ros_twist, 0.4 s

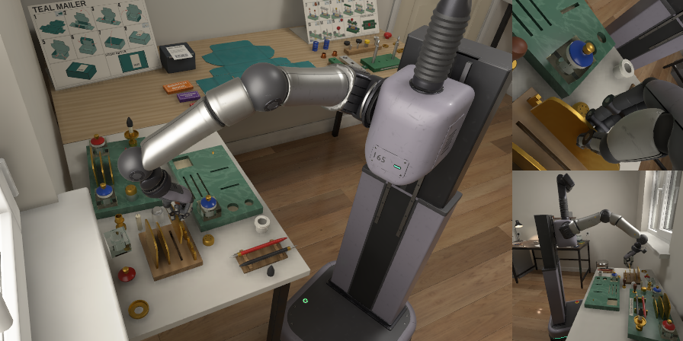R 476 -323 109, 14 -4 -99, -92 37 -14, 0, tips 13 35 104, 19 45 105, 6 45 105, -8 34 51. Base. Camera 880 254 854, -58 -49 -65, -68 73 6

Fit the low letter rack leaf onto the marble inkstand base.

twist: {linear: {x: -0.199, y: -0.107, z: 0.029}, angular: {x: 0.04, y: -0.08, z: 0.00}}
gripper: {position: 0.000}
thumb: {thumb_x: 0.000, thumb_y: 0.000, thumb_z: 0.000}
index: {index_x: 0.000, index_y: 0.000, index_z: 0.000}
middle: {middle_x: 0.000, middle_y: 0.000, middle_z: 0.000}
ring: {ring_x: 0.000, ring_y: 0.003, ring_z: -0.003}
cmd_vel: {linear: {x: 0.000, y: 0.000}, angular: {z: 0.000}}
